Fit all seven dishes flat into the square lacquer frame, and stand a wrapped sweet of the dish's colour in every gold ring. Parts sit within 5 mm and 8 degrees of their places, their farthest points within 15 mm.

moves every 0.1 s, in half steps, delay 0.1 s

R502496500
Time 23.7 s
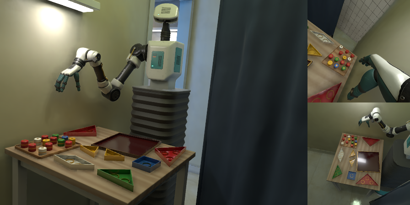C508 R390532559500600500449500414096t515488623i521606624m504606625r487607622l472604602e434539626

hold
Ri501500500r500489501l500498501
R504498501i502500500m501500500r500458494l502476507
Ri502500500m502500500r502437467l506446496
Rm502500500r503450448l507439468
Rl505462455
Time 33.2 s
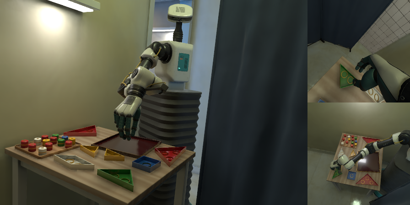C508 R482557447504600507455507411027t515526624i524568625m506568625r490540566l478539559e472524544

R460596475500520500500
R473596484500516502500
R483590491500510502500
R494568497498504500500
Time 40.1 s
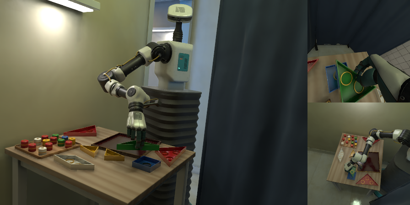C508 R492575480499600501523501403000t516539624i524553625m507552625r490543556l478542551e440517568

R571498560504464500500
R571498560504462500500
R571498560504462502500
R571498558504464502500
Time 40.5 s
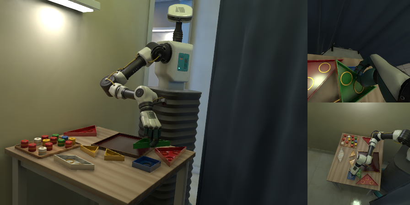C508 R507575493498600503549503413000t516539624i524552625m507552625r490543556l478542551e443523573

R573496560502462502500
R571496560502462502500
R571498558502464502500
R567498557504466502500
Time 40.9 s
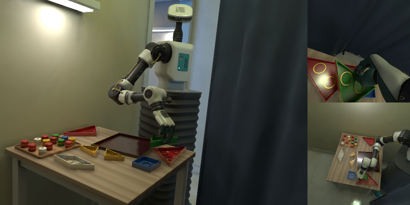C508 R521575505496600503570505429000t516539624i524552625m507552625r490543556l478542551e454535580

R558498549504468502500
R545496536502476502500
R530498526500484502500
R515498513
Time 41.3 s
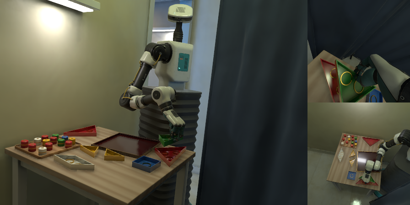C508 R532575515494600504583507444000t516539624i524552625m507552625r490543556l478542551e469545587

hold
R502498500502500500500
hold
hold
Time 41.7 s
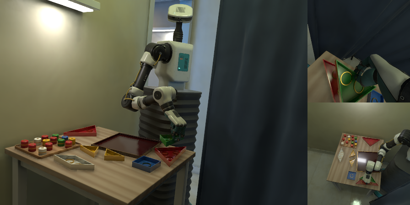C508 R533575515493600504584508446000t516539624i524552625m507552625r490543556l478542551e472546588

R502496502
hold
B500500498
B499501490
B498503479
B497505469
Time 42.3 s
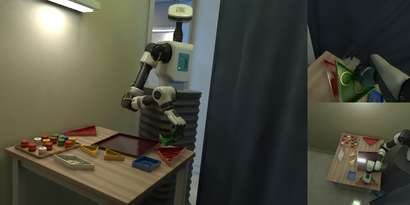C508 R531575516493600504583508444000t516539624i524552625m507552625r490543556l478542551e471546590

Rt502516494i498494498 B496507459
B495508449
B494509440
B494510433
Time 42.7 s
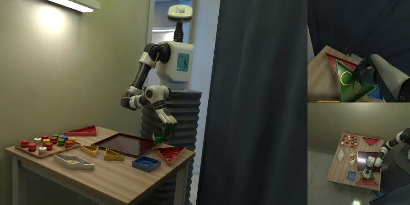C508 R521575520494600505576508436000t516539624i524553625m507552625r490543556l478542551e469546599

B493511427
B493512423
B493512421
B493512418
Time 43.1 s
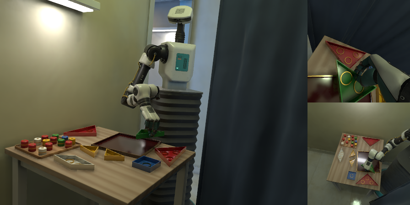C508 R501575530495600506561508421000t516539624i524553625m507552625r490543556l478542551e467546619

B492512419
B492512420
B493512424
B494511429
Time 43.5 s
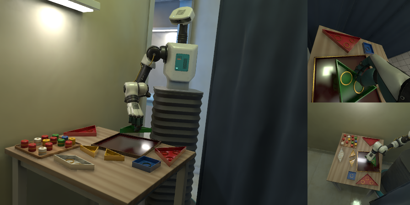C508 R482575547497600507541508409000t516539624i524553625m507552625r490543556l478542551e470546641

B494510434
B495508443
B495507451
B496506461
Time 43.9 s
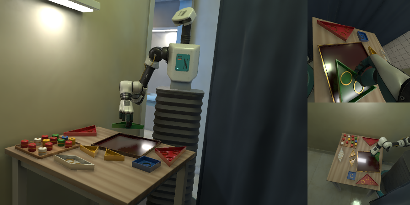C508 R470575564498600507522508403000t516539624i524553625m507552625r490543556l478542551e476546658

B497504471
B498503482
B499501492
hold
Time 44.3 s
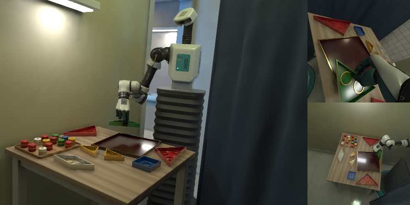C508 R465575572499600507513508401000t516539624i524553625m507552625r490543556l478542551e480546666

hold
hold
hold
hold
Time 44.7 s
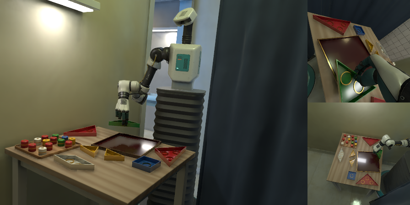C508 R464575572499600508513508401000t516539624i524553625m507552625r490543556l478542551e480546666

R505496493502494501500
R504498488503488500500
R506500477503480500500
R508506471504472501500
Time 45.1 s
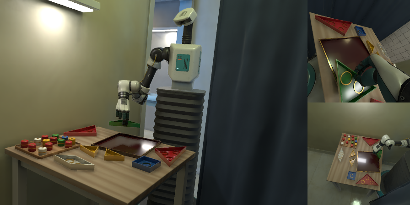C508 R465575571499600509518509402000t516539624i524553625m507552625r490543556l478542551e480547662

R510524468504468501500
R511542471506470499500
R507546480503480500500
R504538491500490500500
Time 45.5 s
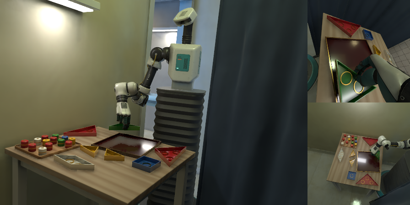C508 R466581566497599511537512408000t516539624i524553625m507552625r490543556l478542551e482548654

R502522497
R503508500
hold
hold
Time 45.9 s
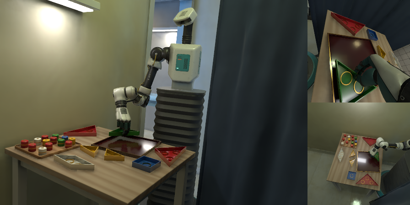C508 R467586564496599511541512410000t516539624i524553625m507552625r490543556l478542551e484549652

hold
hold
Ri498493497m499494498
R501498498
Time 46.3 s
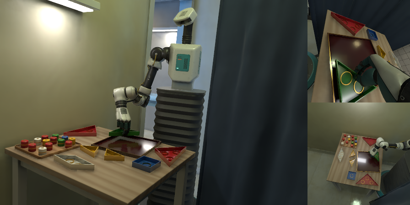C508 R467586564496599511541512410000t516539624i524553625m507552625r490543556l478542551e484549652

hold
hold
hold
R502500501500500503500
